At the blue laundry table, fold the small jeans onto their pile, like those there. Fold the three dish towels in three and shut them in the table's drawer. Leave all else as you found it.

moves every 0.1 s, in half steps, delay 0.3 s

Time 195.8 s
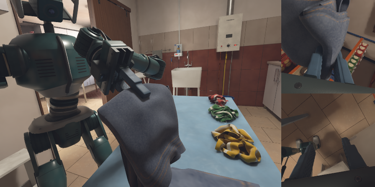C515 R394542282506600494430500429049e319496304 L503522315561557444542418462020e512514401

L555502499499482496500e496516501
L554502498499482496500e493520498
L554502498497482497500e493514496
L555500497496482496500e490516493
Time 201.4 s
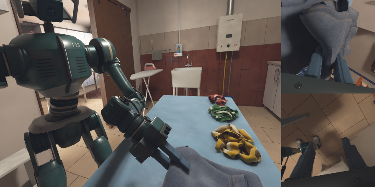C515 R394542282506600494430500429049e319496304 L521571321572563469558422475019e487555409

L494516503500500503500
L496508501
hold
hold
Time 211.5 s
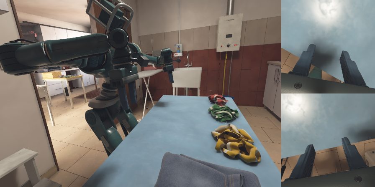C515 R487542365508600496460500408049e409496358 L552552512517599499497499400046e538515584

hold
hold
E500507
E500519
E500526
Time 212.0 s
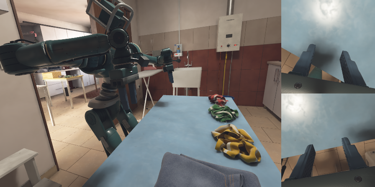C515 R487542365508600497460500408049e409496358 L552552511517599499497500400046e538515584

E500521
hold
hold
hold
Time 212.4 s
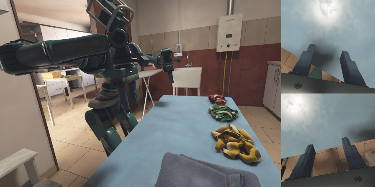C515 R487542365508600497460500408049e409496358 L552552511517599499497500400046e538515584

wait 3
R512504502499500498490
R528508504
R544514508499500498500
R558520508498500496500
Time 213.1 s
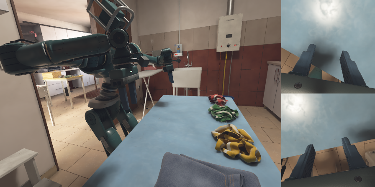C515 R488542365508600496460500408049e410497358 L552552511517599499497500400046e538515584

R569526510498500494500
R576528512497500493500
R578532511497500493500
R577534509497500493500
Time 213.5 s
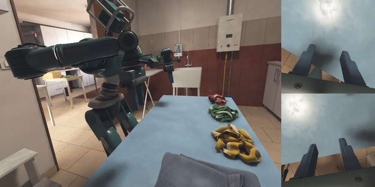C515 R498545366511599496460500408039e421502355 L552552511517599499497500400046e538515584

R577534507497500493500
R577536507497500493500
R574538506497500493500
R574540506497500493500
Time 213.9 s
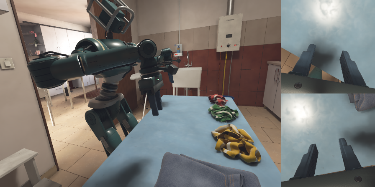C515 R515552368515599494460500408039e436510355 L552552511517599499497500400046e538515584

R573538504497500493500
R571540503497498493500
R570542501496498491500
R572544500495500489500
